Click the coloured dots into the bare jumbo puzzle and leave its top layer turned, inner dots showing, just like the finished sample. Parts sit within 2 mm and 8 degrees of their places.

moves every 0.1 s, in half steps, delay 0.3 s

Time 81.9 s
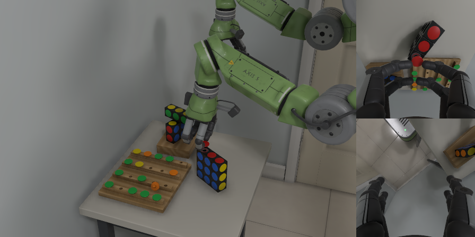C532 R533640559500600500413500451126t518426647i518574647m482574647r482426647e597599523 L509659479487599505462500407017t519519631i518486631m482488629r482509629e576608426

L500508504488500501500
L500512504488500501500
L499516502493500501500
L502514501
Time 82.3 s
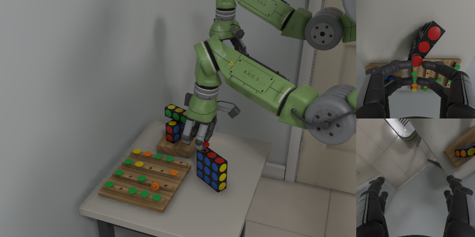C532 R533640559500600500413500451126t518426647i518574647m482574647r482426647e597599523 L509660479487599504462499407017t519519631i518486631m482488629r482509629e575608427

L503510499
hold
hold
hold
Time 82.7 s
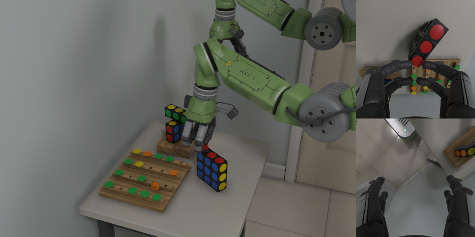C532 R533640559500600500413500451126t518426647i518574647m482574647r482426647e597599523 L509663480487599498462493408017t519519631i518486631m482488629r482509629e574608429

L501500498t500499499i500502499
Lt500501500i500501500
Li500499500m500499500r500501500
L503500499t500502500i500498500m500498500r500502500
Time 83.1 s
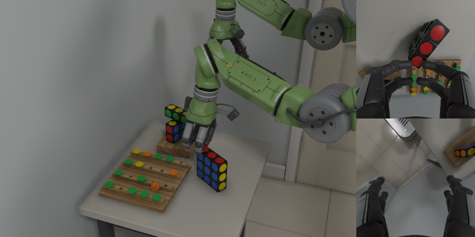C532 R533640559500600500413500451126t518426647i518574647m482574647r482426647e597599523 L509663480487599498462493408017t519519631i518486631m482488629r482509629e574609428

Lt500503500i500496500m500497500r500503500
Lt500503500i500496500m500496500r500504500
L501498498t500505500i500490500m500492501r500511501
L501496498t500502500i500490500
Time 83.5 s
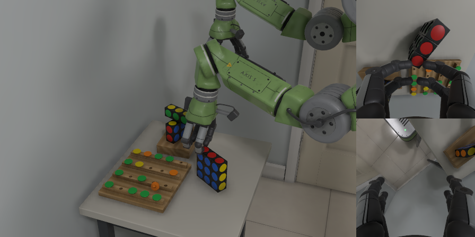C532 R533640559500600500413500451126t518426647i518574647m482574647r482426647e597599523 L509664480487599498462493408018t519520631i518486631m482487629r482510629e574609428

L497494492i500493500m500494501r500508501
L494492484502500501500t500499500i500498500m500497501
L490494478504502502500t500499500i500501500
L489498475505502503500t500499500
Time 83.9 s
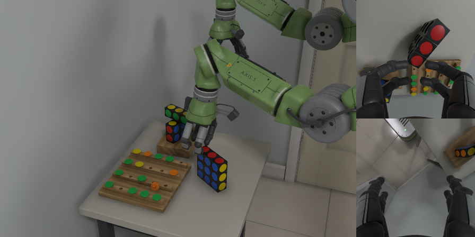C532 R533640559500600500413500451126t518426647i518574647m482574647r482426647e597599523 L509663480487599498462493408031t519525631i518478631m482480630r482519630e574609428

L493506481
L499514493i500501500
L500518500499500502500
L503520499
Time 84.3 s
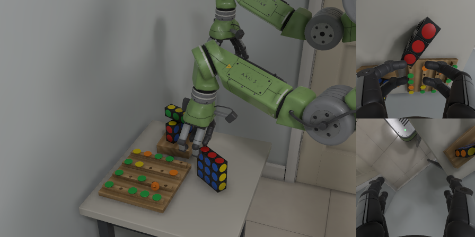C532 R533640559500600500413500451126t518426647i518574647m482574647r482426647e597599523 L507663476486599501462495408031t519524631i518476631m482478630r482522630e575609426

Li500498503
L503514495i500497505
Li500496506
Li500495506
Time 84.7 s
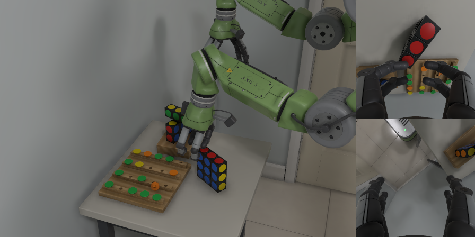C532 R533640559500600500413500451126t518426647i518574647m482574647r482426647e597599523 L507664476485599501462495408028t519523631i518479627m482478630r482522630e575610426

L503512495i500495507
L503506495i500494507
L502500496i500494507
L503494497i500494507
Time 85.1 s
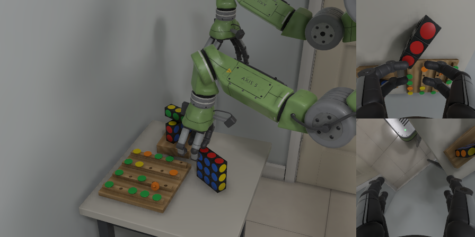C532 R533640559500600500413500451126t518426647i518574647m482574647r482426647e597599523 L507664476485599502462496408028t519523631i518479627m482478630r482522630e575610426

L503486497i500494506
L503484499i500494504
L502486501
Li500502497
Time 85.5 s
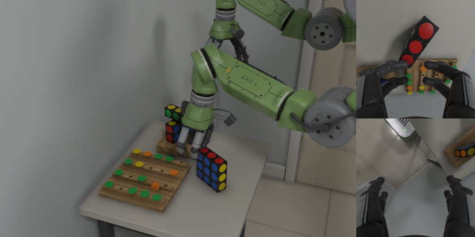C532 R533640559500600500413500451126t518426647i518574647m482574647r482426647e597599523 L507663475486599501462495408029t519523631i518478631m482478630r482522630e575609426

L503496499i500504496
hold
Li500502498
L501496498t500503500i500498499m500497500r500503501
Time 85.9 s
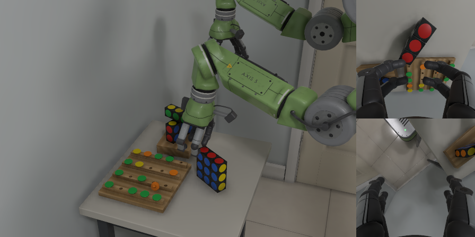C532 R533640559500600500413500451126t518426647i518574647m482574647r482426647e597599523 L507661475485599501462495408034t519523631i518473635m482478630r482522630e575609426

L503486499500502500500t500508500i500492499m500491500r500509500
L503474499497506503500t500512505i500486507m500486507r500514507
L508462502490516507500t500513511i500484514m500483514r500517514
L513460501483528512500t500516515i500486514m500485514r500515514
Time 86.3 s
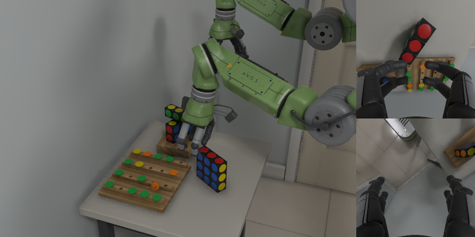C532 R533640559500600500413500451126t518426647i518574647m482574647r482426647e597599523 L507660475485599501462495408033t519525631i518476631m482476630r482524630e575608426

L517472501476540518500t500516510i500483509m500482509r500517509
L520490500469548519500t500517505i500482504m500482504r500518504
L523500502466550517500t500518501i500482501m500482501r500518501
L521502503464548516500
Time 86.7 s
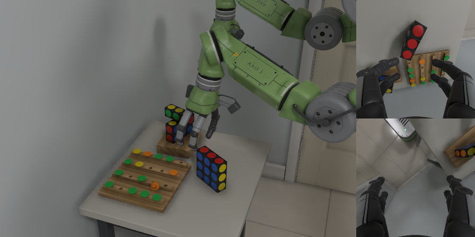C532 R533640559500600500413500451126t518426647i518574647m482574647r482426647e597599523 L508653475479598495449484415071t519543644i518457645m482456644r482544644e576607426

L521502503462546516500e508516502
L521500503461546513500
L522502501457544511500
L520502500456544510500
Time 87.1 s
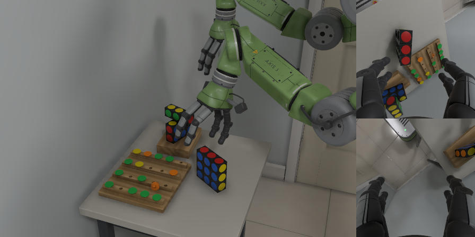C532 R533640559500600500413500451126t518426647i518574647m482574647r482426647e597599523 L512653476463591481427459445109t519563647i518437647m482437647r482563647e579609425

L522504501453542507500
L521502503451540506500
L519502502450536503500
L519502502450534503500
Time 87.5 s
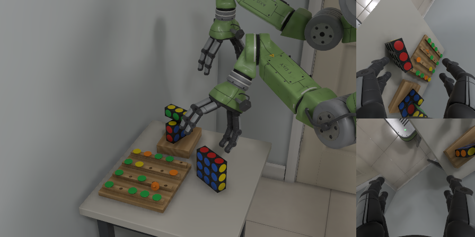C532 R533640559500600500413500451126t518426647i518574647m482574647r482426647e597600523 L515653476448580469419442487111t519564647i518437647m482436647r482564646e580611426

L520504500448532503500
L520504500447532500500
L520502500444528498500
L520506500444526498500
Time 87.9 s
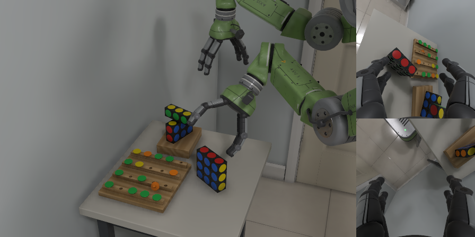C532 R533640559500600500413500451126t518426647i518574647m482574647r482426647e597600523 L519653476437564457423444529111t519564647i518437647m482436647r482564646e580613429

L520520500442522497500
L520538500443520496500
L517558501445516495500
L515570500452514495500
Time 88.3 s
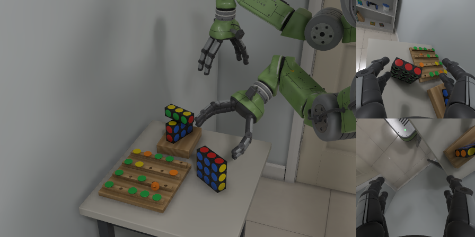C532 R533640559500600500413500451126t518426647i518574647m482574647r482426647e597600523 L523654477428546448431465564111t519564647i518437647m482436647r482564646e581614433

L510566498467508496500
L508552497482504496500
L503536497
L503522497
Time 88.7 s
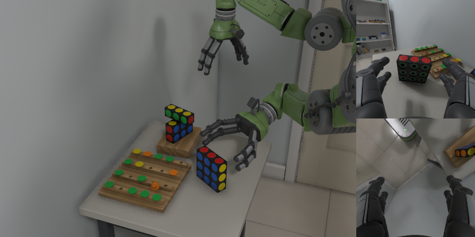C532 R533640559500600500413500451126t518426647i518574647m482574647r482426647e597600523 L526666477423527442439495579111t519564647i518437647m482436647r482564646e581616442

L501510498501500498500
hold
hold
hold
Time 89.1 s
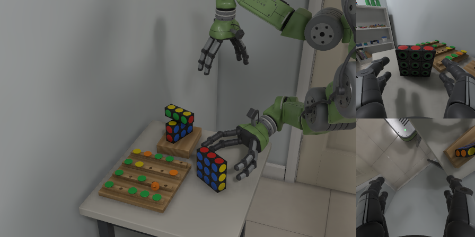C532 R533640559500600500413500451126t518426647i518574647m482574647r482426647e597600523 L526672477423525441439500579111t519564647i518437647m482436647r482564646e581617448

L495502491502504501500t500494500i500505500m500505500r500495500
L486504483500506500500
L478506477500506500500i500505500m500505500r500495500
L473508477t500499501i500503501m500503501r500496501
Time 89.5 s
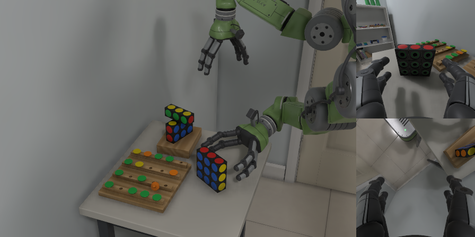C532 R533640559500600500413500451126t518426647i518574647m482574647r482426647e597600523 L526673477423526441439500580111t519564647i518437647m482436647r482564646e581617448

L478508481t500496501i500509501m500509501r500491501
L485504489t500499500i500501500m500501500r500499500
L494502495t500499500i500504500m500505500r500496500
Lt500502499i500496499m500497499r500504499
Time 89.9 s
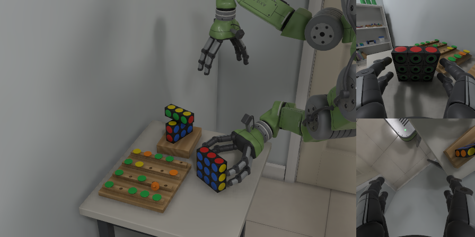C532 R533640559500600500413500451126t518426647i518574647m482574647r482426647e597600523 L521674473421526444442500581100t519558647i518442647m482442647r482558647e580619442

hold
hold
L502498496m500498500
hold
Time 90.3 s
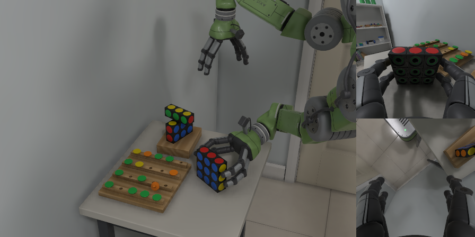C532 R533640559500600500413500451126t518426647i518574647m482574647r482426647e597600523 L520675472421526444442500581096t519557647i518445647m482445647r482555647e580619442

Lt500493500i500505500m500505500r500494500
L499500497m500505500
Lt500495500i500505500m500505500r500494500
Li500505500m500505500r500495500
